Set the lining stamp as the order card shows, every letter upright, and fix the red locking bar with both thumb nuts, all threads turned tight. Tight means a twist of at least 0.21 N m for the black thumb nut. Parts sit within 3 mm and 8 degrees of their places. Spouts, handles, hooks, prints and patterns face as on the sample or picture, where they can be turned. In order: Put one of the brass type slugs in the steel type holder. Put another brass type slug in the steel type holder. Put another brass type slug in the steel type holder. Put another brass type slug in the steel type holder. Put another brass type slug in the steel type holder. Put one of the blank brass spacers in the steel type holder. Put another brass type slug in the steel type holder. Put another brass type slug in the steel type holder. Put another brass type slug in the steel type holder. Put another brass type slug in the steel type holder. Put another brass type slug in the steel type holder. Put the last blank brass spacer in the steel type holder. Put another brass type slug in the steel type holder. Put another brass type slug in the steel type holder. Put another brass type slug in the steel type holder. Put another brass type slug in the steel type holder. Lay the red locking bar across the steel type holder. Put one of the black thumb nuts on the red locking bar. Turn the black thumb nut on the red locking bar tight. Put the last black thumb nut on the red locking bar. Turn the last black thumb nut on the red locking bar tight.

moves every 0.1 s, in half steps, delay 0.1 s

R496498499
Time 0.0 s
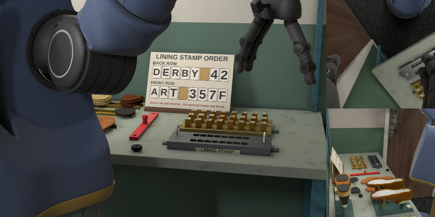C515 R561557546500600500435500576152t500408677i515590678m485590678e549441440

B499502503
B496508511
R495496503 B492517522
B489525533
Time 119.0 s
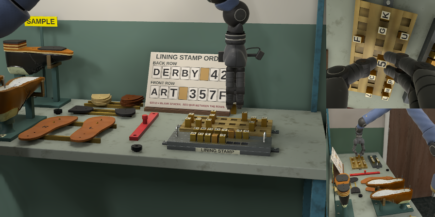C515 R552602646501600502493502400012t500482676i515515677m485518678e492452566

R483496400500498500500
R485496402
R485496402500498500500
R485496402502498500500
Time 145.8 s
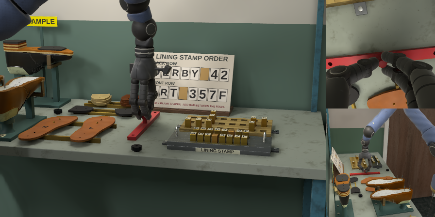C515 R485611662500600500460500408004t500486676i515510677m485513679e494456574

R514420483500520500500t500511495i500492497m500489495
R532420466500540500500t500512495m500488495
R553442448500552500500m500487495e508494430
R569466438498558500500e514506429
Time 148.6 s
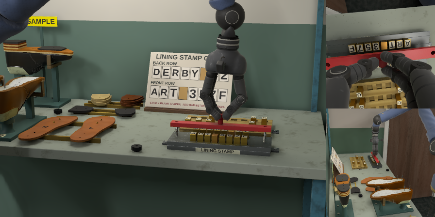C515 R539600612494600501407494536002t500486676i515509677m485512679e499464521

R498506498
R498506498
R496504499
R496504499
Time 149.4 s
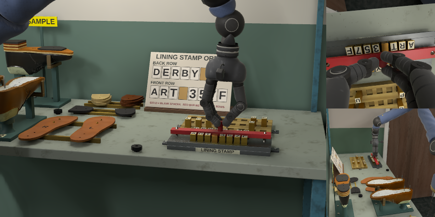C515 R539605612494600501407494537002t500486676i515509677m485512679e501467521

R498504500
R498504498i500495498m500487494
R497504497
R497500497
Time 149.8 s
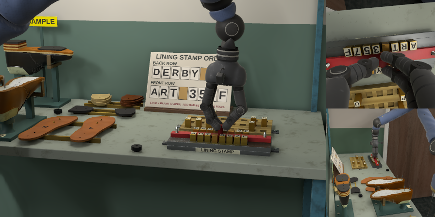C515 R539608612494600501407494537002t500486676i515509677m485512678e502468522

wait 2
Rt500511495m500489495
R498500500500498500500t500504498i500498499m500495498
R498498500t500499500i500501500m500501500
R498498500500502500500t500498500i500502500m500502500
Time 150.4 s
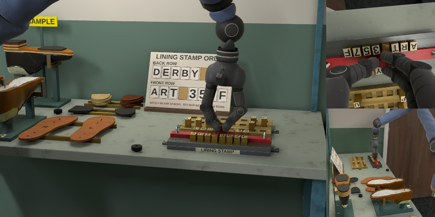C515 R539608612494600501407494536003t500485676i515509677m485513678e502468522

R498496498t500497500i500503500m500503500
R498492498t500499500i500501500m500501500
R496472499500496498500t500497500i500504500m500503500
R486454497501486496500t500489500i500516500m500513499
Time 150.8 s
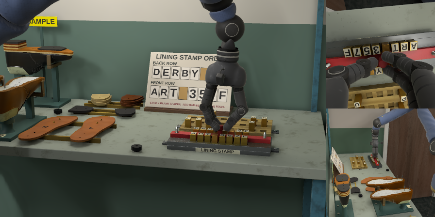C515 R539607612494600501407494536008t500483676i515511677m485516679e501467521

R454456494503454497500t500488500i500519500m500515499
R420472490503420497500i500514501m500511500
R404486489503406497500i500506501m500504500
R402494488502404498500
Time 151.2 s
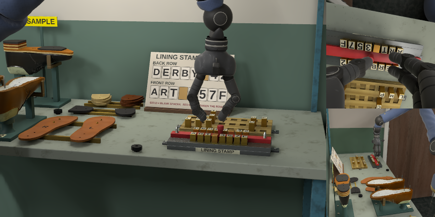C515 R527599611497600500400497494034t500471676i515528677m485528678e493456519

R403498486502406498500
R403500486502406498500e472466504
R402498488500404498500e474468506
R400498490500404498500e478476505
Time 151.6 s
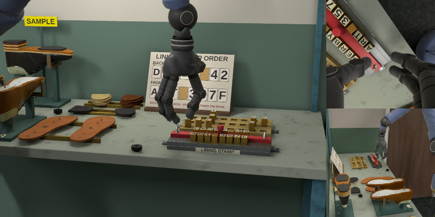C515 R506600608499600500430500428035t500471676i515528678m485528678e486448520

R402506488500404500500e487484505
R408516488500406500500e497494512
R426538490500410502500e518512522
R450554493500420502500
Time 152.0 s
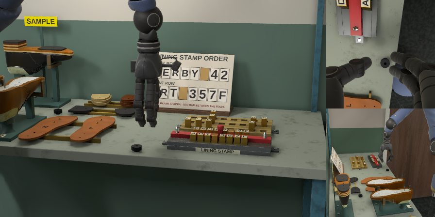C515 R485603606501600500496500400035t500471676i515528678m485528678e485445523

R476550497500448502500
R490534498502476502500
R497514497
R497502497
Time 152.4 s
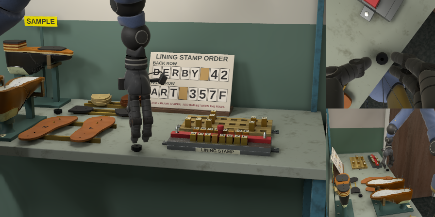C515 R481613606500600500529500404035t500471676i515528678m485528678e490450526

hold
hold
hold
hold
hold
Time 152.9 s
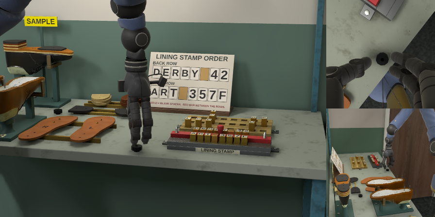C515 R481613606500600500529500404035t500471676i515528678m485528678e490451527

R498498498
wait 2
R498496498
hold
R498500498
R497504497
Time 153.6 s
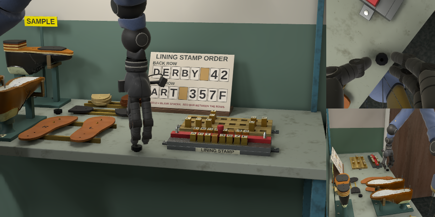C515 R481613606500600500529500404035t500471676i515528678m485528678e490451526

R497508497
R497508497
R497508497t500501500i500499500m500499500
R497508497t500505499i500496499m500496499
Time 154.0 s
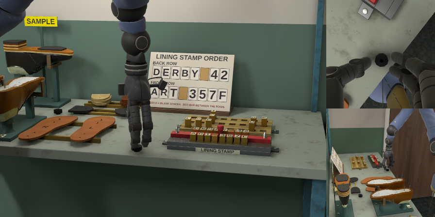C515 R481616605500600500529500404035t500471676i515528678m485528678e492452527

R498508498t500501500i500499500m500499500
R498508500t500506499i500495499m500495499
R498508500t500501500i500499500m500499500
R498508500t500506499i500495499m500495499
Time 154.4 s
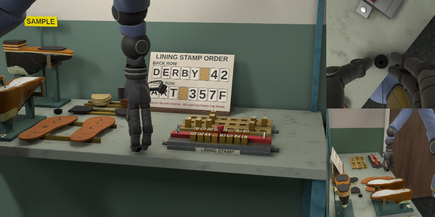C515 R481618605500600500529500404027t500475676i515524677m485525677e494454528

R498508500t500498501i500501501m500501501
R498508500
R498508498t500496501m500502501
R498498498
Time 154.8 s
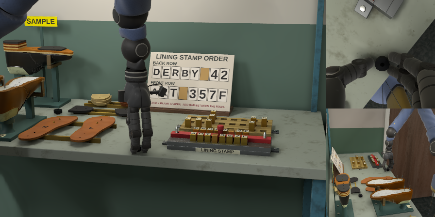C515 R481620605500600500529500404026t500475676i515523677m485524677e495455529

Rt500497501
R498498500i500503501m500502501
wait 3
R496498499t500504500i500497500m500496500
R496496499t500505500i500495500m500495500
Rt500505500
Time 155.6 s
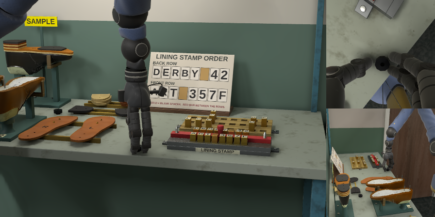C515 R481619606500600500529500404027t500474677i515524678m485524678e495455529

Rt500505500i500495500m500494500
R498496498t500501500i500495500m500499500
Ri500495500
Rt500505498i500497499m500496498
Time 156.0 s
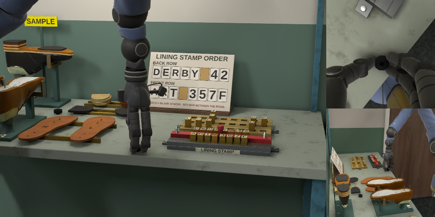C515 R481619605500600500529500404021t500477677i515519679m485521679e494455529

Rt500510496i500496497m500493497
Rt500511496
Ri500495498m500493498
hold
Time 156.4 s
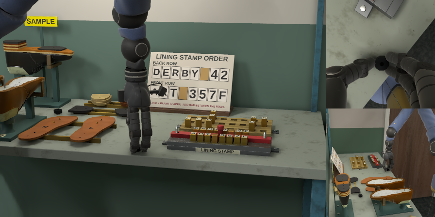C515 R481619605500600500529500404018t500479676i515519677m485520678e494455529

Ri500494499m500492498
hold
Ri500493498
Rm500491497
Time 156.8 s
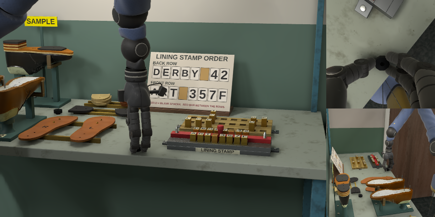C515 R481619605500600500529500404018t500479676i515519678m485520678e494455529

R498492500t500509497
R498484500
R497466497
R498448498500494498500t500510497i500493497
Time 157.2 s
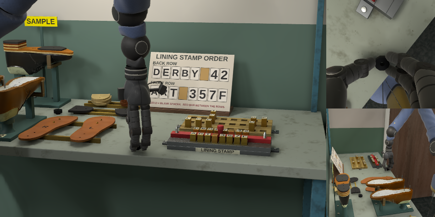C515 R481616605500600500529500404018t500479676i515519678m485520678e492453527

R505432503500468498500i500492497m500490497
R516424510500442500500t500511496e473480463
R535438518500430502500e498508465
R552458524498424500500e508512492
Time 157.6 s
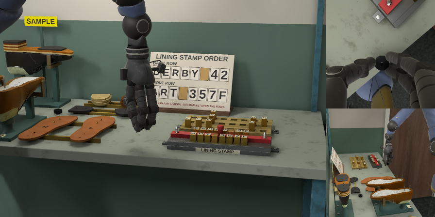C515 R485602608500600501562500421018t500479676i515519678m485520678e486448520

R563478530498420500500e508502520
R566490535500418500500e507500534
R566500535500420500500e511504541
R563508530500422498500e515506544
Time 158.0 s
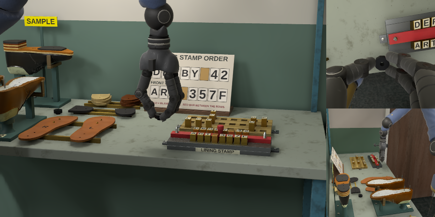C515 R500600615499600499596501471018t500479676i515519678m485520678e488448526

R550516524502434498500e516510538
R528520512502456498500
R510516502500478498500
R500506498500492498500
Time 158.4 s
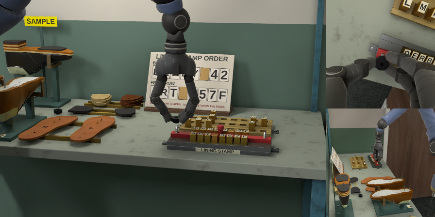C515 R507604618499600500600501506018t500479676i515519678m485520678e490449532

hold
hold
hold
R497498503
R496502507
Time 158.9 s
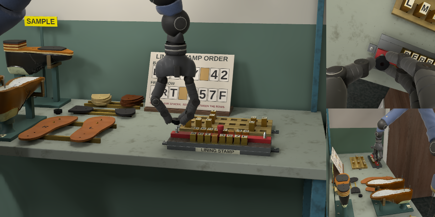C515 R507604619500600500600500507018t500479676i515519678m485520678e490449533

R497504505
R498506502
R498506498
R498508498
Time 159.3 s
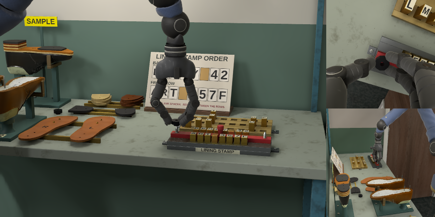C515 R507606620500600500600500507018t500479676i515519678m485520678e492451534

R498508500
R498508500
R496508499
R496508499
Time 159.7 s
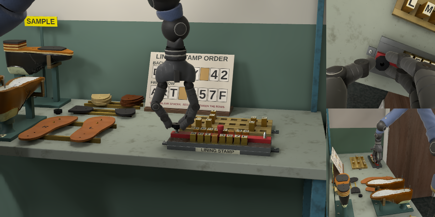C515 R507609619500600500600500507017t500480676i515518678m485520678e493452535

R498508500
R496504501m500489496
R498496500
hold
